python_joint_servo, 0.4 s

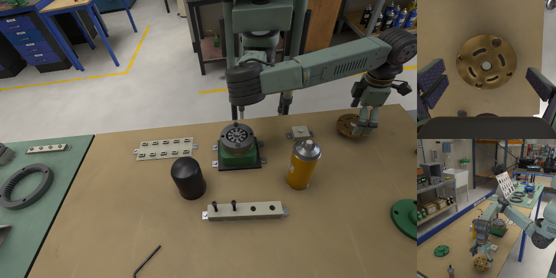R joints 8 108 -77 119 -68 93 26, 456 327 52, 0 -1 -100, -100 4 0, 120. Torso joints 553. Base. Camera 1030 45 600, -61 -26 -75, -22 96 -15
arm.servo_j([0.143, 1.881, -1.338, 2.076, -1.187, 1.621, 0.450])
arm.gripper.move(0.120)
torso.move(0.553)
base.move(0.000, 0.000, 0.000)

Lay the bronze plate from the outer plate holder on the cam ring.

arm.servo_j([0.145, 1.866, -1.365, 2.094, -1.214, 1.599, 0.455])
